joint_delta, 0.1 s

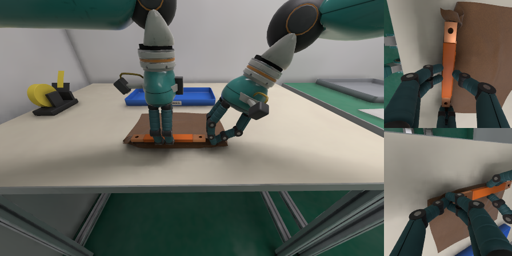R joints 80 55 -78 106 88 -54 -24, 444 -59 28, 1 41 -91, 1 91 41, 0, tips 0 -5 146, 12 3 147, -12 4 147. L joints 80 39 -68 100 -106 90 76, 442 60 37, 1 1 -100, 100 0 1, 17, tips 0 17 145, 12 -17 147, -12 -17 146. Torso joints 460. Base. Head 0 34. Camera 195 0 225, 83 0 -56, 0 -100 0

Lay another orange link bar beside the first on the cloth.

R500500500500500500500501t500523486i500481490m500483491 L498499499499498498500485t500485494i500513496m500512496 B500500500
